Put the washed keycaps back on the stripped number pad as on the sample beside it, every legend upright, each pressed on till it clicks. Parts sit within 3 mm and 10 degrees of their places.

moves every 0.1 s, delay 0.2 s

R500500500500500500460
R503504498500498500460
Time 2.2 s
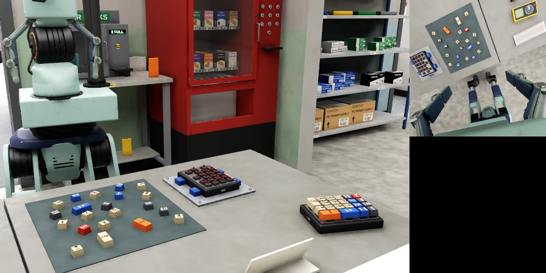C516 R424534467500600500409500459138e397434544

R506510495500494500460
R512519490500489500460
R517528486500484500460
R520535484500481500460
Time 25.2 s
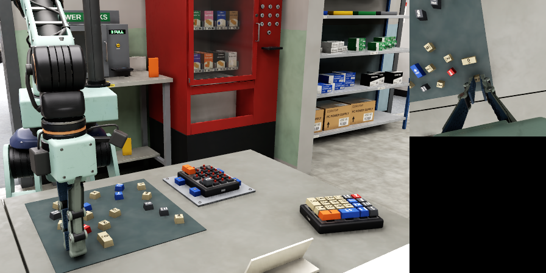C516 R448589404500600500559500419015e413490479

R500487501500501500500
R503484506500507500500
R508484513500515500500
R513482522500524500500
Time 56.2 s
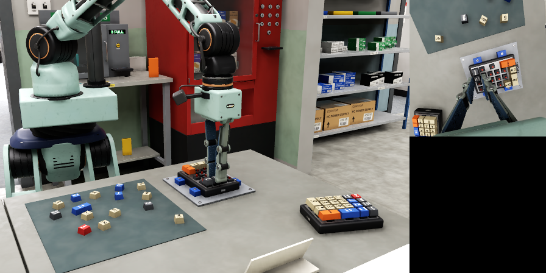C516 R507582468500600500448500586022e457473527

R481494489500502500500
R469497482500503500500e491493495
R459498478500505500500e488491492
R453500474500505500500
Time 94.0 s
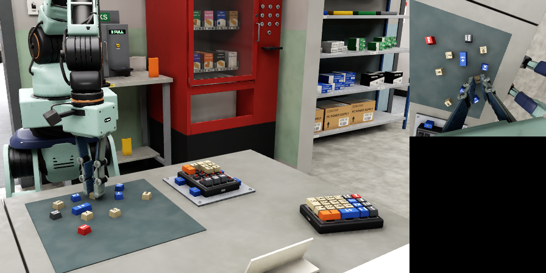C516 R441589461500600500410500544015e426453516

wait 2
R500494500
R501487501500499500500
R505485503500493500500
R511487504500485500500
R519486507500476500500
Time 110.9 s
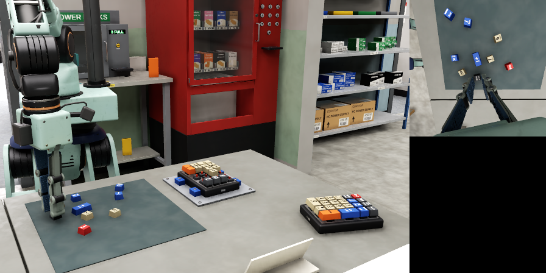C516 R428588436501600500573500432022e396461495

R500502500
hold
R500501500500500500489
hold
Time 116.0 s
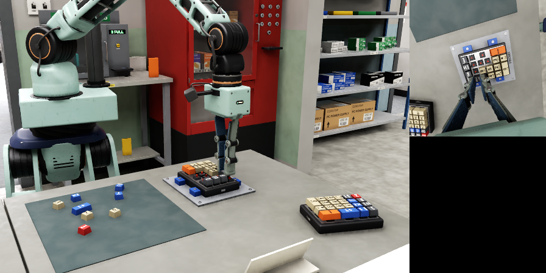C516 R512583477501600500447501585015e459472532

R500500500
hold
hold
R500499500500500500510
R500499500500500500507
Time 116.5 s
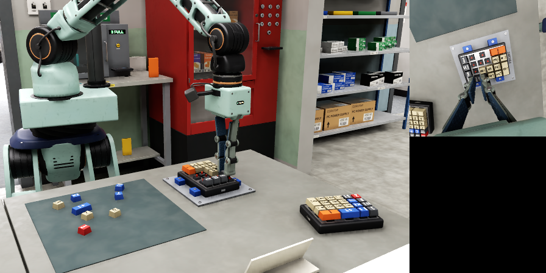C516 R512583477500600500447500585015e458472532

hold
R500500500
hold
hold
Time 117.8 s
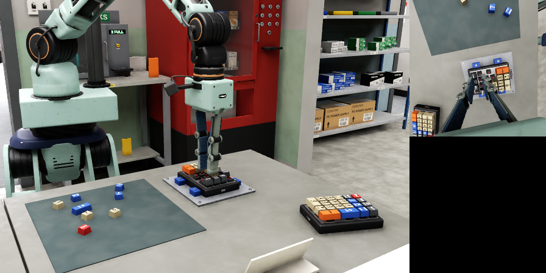C516 R500578466500600500440500580022e453467528

R458501466500492500500
R457500466500492501500
R457500466500492501500
R458500466500492500500
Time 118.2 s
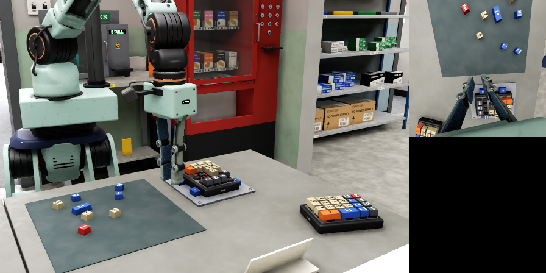C516 R481578451501600500431500572022e445465519

R457501466500492500500
R457503466500491501500
R458506466500492501500
R465512472500494500500
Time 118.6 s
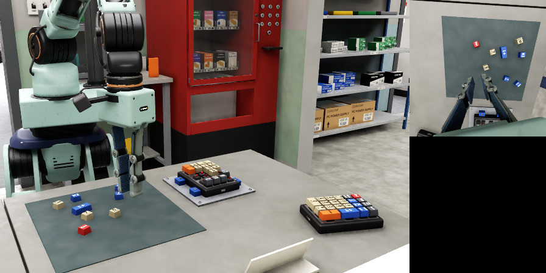C516 R463578436500600500422500563022e437466509

R472517477499495500500
R482515484499496500500
R490510491
R495504497499499500500
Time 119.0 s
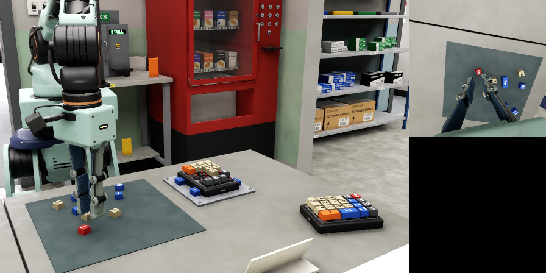C516 R449584424500600500417500555022e430471499

R499502500
hold
hold
hold
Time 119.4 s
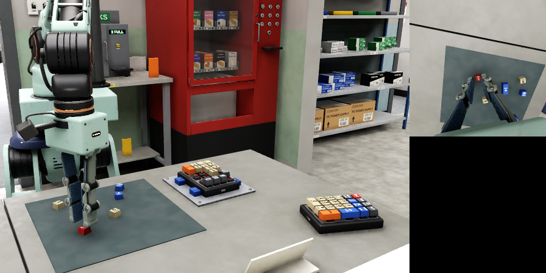C516 R447586423500600500416501554022e429472497

R500504500
R500508501500501500500
R500509501
R500506501
R500504500
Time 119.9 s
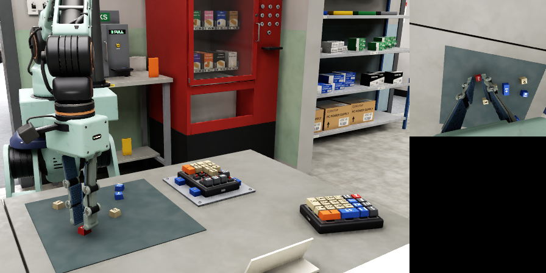C516 R447587423500600500416500554022e429473496

R500502500
hold
R500500500500500500489
hold
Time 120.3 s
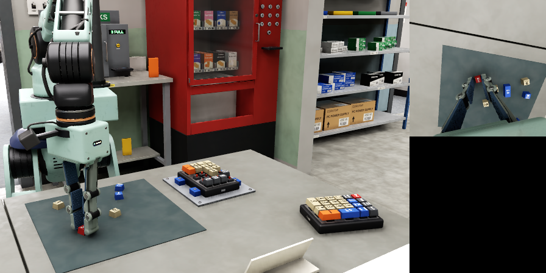C516 R447589423500600500416500555022e429474496

hold
hold
hold
R500500500500500500495
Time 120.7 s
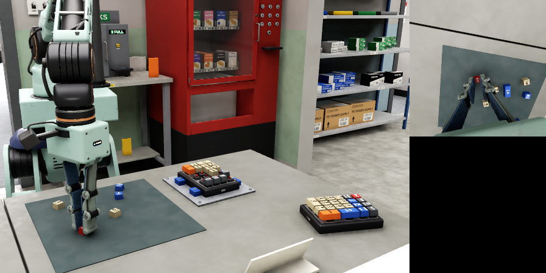C516 R447589423500600500416500555015e429474496

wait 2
R500494500
R501487501500499500500
R506483505500493500500
R513484510501484500500
R523482516501474501500
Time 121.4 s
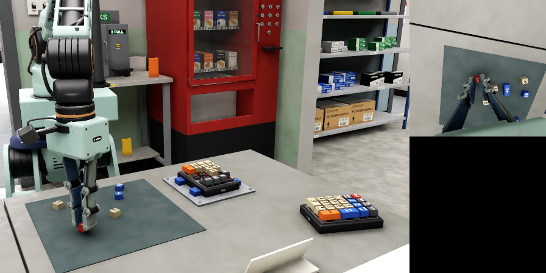C516 R447587423500600500416501554015e429473497

R530482521500466501500e506486516
R535487525500461500500e507488516
R537494527501458500500
R538499527501457500500
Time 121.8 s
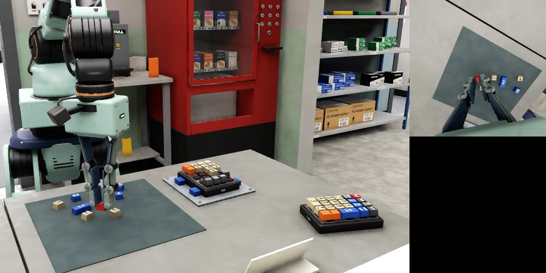C516 R456579429500600500402500520015e430467502

R539500527500457500500
R538500528500456500500
R538500527501457500500
R538501527501457500500
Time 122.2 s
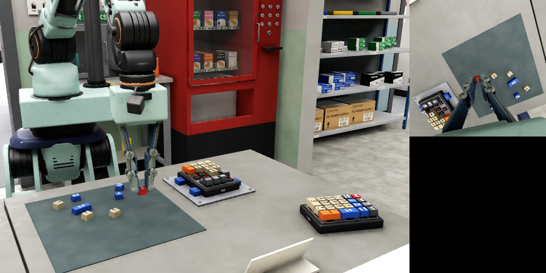C516 R473577442500600500410500456015e433464507

R538501527500457500500
R538500527500457499500
R538500528500457499500
R538501527500456500500
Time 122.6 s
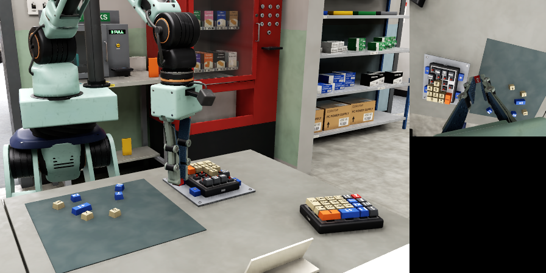C516 R489577454500600500457500410015e436465509

R537502526500458500500
R532504523500463500500
R525504518500471500500
R517503512500481499500
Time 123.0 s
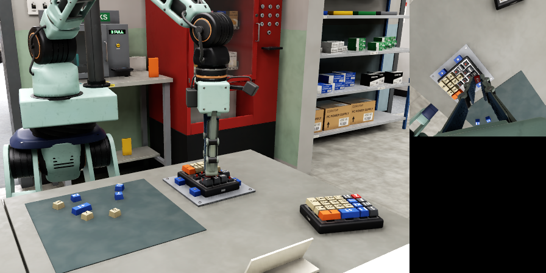C516 R506578466500600500521500402015e441468510

R510502508500489499500
R504501504
R501500501500499500500
hold
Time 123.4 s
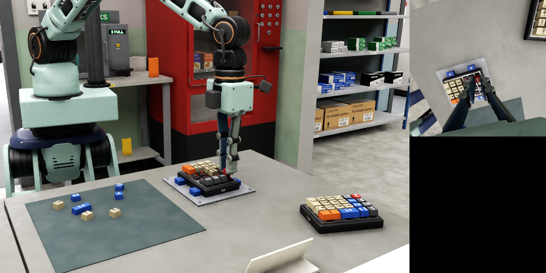C516 R514579472501600500551499414015e444471510

R500500499
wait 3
R500501500
R501503499
R501504499
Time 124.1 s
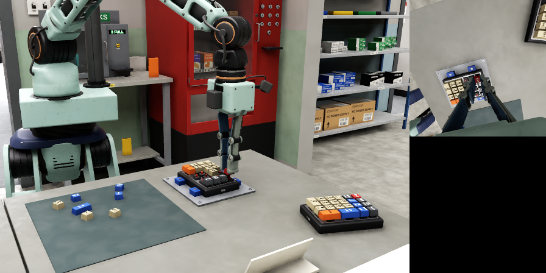C516 R514579472501600500552499415015e444472510

R501504499
R500503500
R500501500500499500510
R500500500500499500505
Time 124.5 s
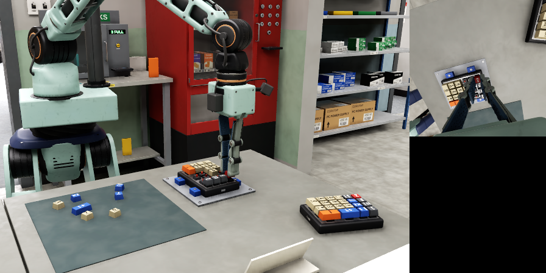C516 R514581472501600500552500415015e445473509

hold
hold
hold
hold
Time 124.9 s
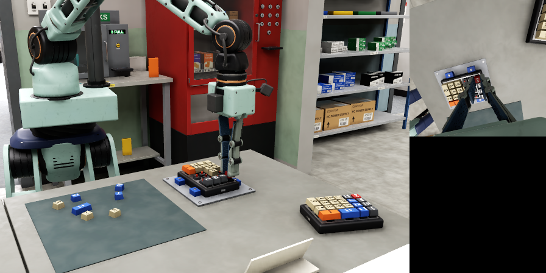C516 R514581472501600500553500415015e445473509

hold
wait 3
R500499500
R500497500500501500486
R500497500
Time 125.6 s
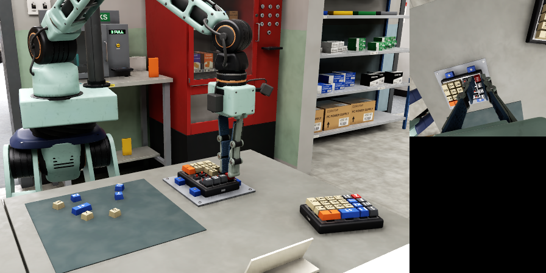C516 R514581472500600500553500415020e445473509

R500499500500500500500
R500500500
hold
R500502500
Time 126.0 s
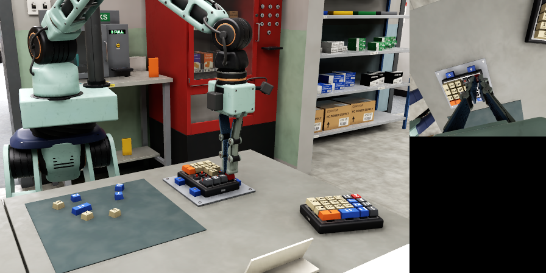C516 R514580472501600500552500415002e445472510

R500504500
R500506500
R500506500
R500507500
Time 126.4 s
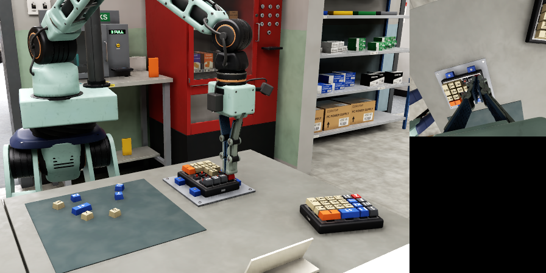C516 R514581472500600500552500415002e445473509

R500509500
R500510500
R500509500
R500505500
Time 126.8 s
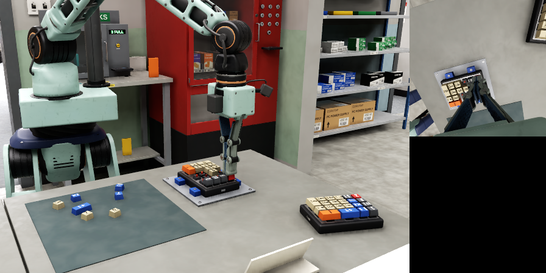C516 R514581472501600500552499415000e445473509

R500502500
hold
R500501500
hold
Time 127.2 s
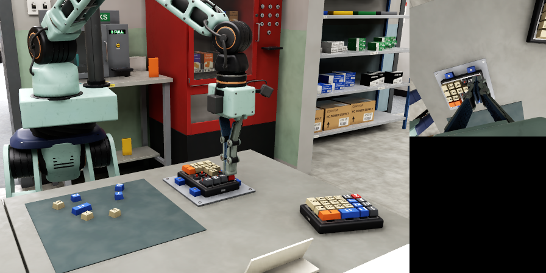C516 R514581472500600500552500415000e445473509

hold
R500495500500500500506
R499490500500499500516
R491490499500496500500
R480495499500492500500
R468497499500486500500
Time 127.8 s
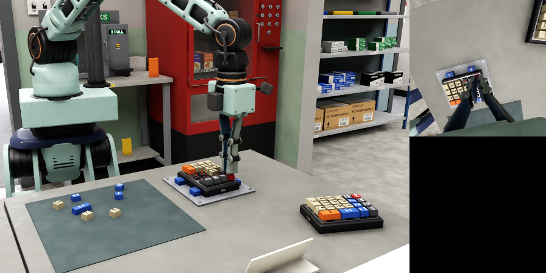C516 R514579472500600500553500415012e444472510

R457497499501481500500
R450498499501479500500
R446499499500478500500
R445499500500476501500
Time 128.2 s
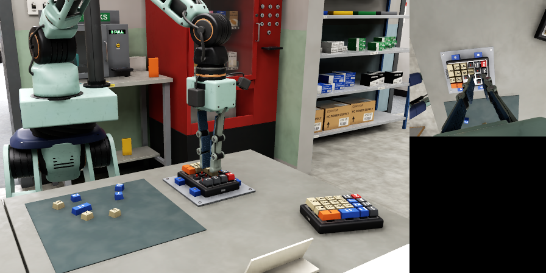C516 R501577471501600500569500428022e435464509

R445500500501476501500
R444503499501476501500
R447506499501477500500
R454514500500480500500
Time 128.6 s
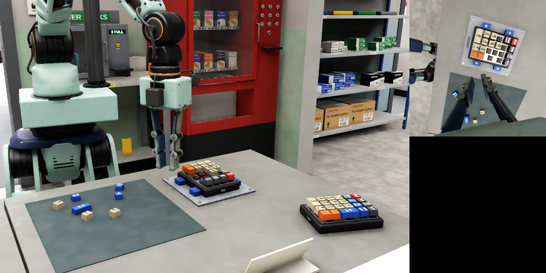C516 R477577471501600500590499456022e418454509

R464520500500485501500
R476518499500490501500
R486513499500494501500
R493506500500497501500
